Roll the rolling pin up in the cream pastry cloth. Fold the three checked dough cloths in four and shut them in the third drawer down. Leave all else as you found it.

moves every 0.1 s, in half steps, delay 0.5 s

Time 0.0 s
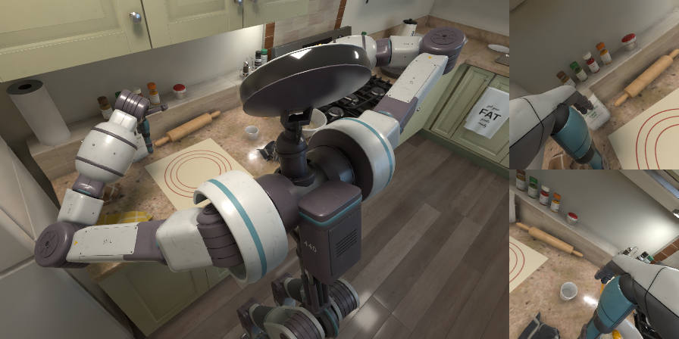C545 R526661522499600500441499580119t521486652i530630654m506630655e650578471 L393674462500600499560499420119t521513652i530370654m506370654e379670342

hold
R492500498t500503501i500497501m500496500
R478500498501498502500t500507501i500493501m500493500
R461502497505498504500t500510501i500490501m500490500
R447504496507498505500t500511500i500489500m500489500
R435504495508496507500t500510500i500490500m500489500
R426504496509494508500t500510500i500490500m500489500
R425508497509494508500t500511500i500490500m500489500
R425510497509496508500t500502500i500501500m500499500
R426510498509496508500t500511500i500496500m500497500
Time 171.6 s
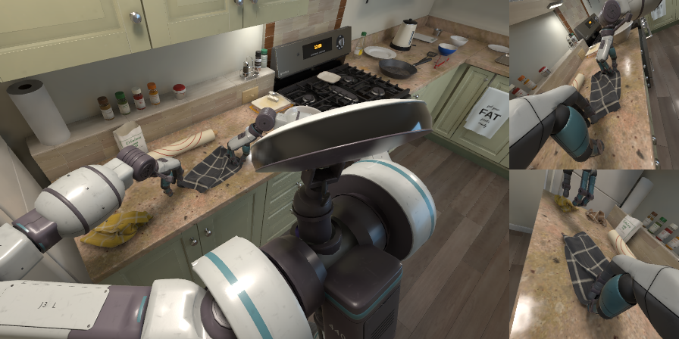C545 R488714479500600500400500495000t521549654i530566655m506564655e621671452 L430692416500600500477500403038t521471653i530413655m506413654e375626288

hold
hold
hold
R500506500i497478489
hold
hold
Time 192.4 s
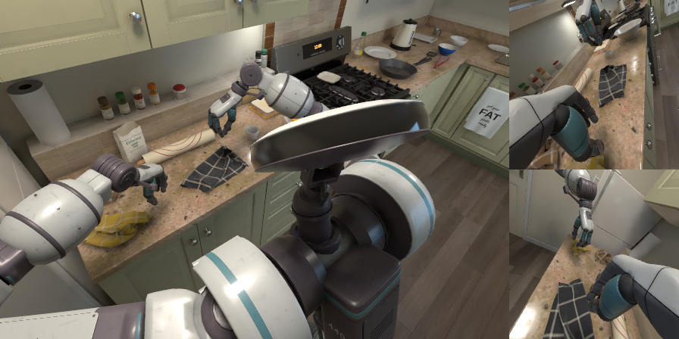C545 R470660467495600498409495459000t520550652i531564654m506563654e593656465 L420685400500600500486500401038t521471653i530413655m506413654e376623268

R484430488498506505500i500498499
R484428488498504505500
R486428487498506505500
R487428489498506505500
R488428491498506505500
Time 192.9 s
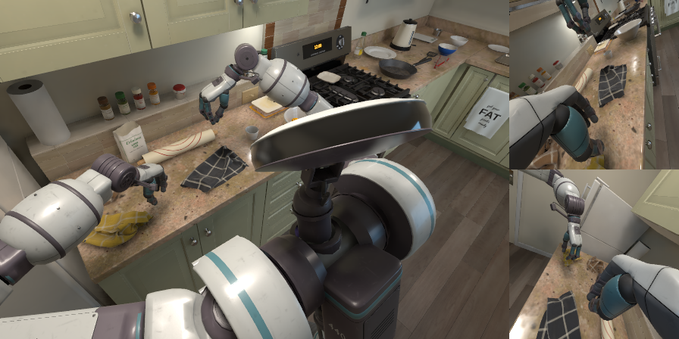C545 R464644464492600497407491463000t520550652i530564655m506563654e587650467 L420685400500600500486500401038t521471653i530413655m506413654e376623268

R489432493498504505500e482464505
R492438493498504505500
R495450496498504504500
R496462498499504503500
R497480499
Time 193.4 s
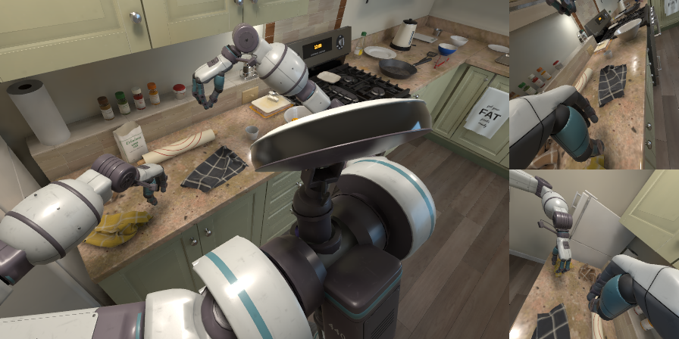C545 R460623461487599496406486469000t520550652i530564654m506563654e579640469 L420685400500600500486500401038t521471653i530413655m506413654e376623268

hold
hold
R506514503500498500500
R515528506500496500500t501497501i500504501m500505501
R524548510501494497500t501484502i501518502m500513501
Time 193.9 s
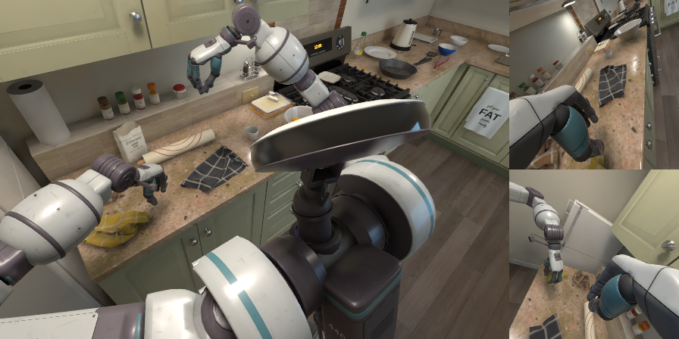C545 R458610459484599495405483472000t520550652i530564654m506563654e576634469 L420685400500600500486500401038t521471653i530413655m506413654e376623268

R531558515502492496500t502475502i501528501m500527501
R535572517502490495500t501475500i499522500m500522500
R537580516502488495500i499516499m500515499e544536493
R537584516503488494500i499507499m500509499
R537584516503488494500
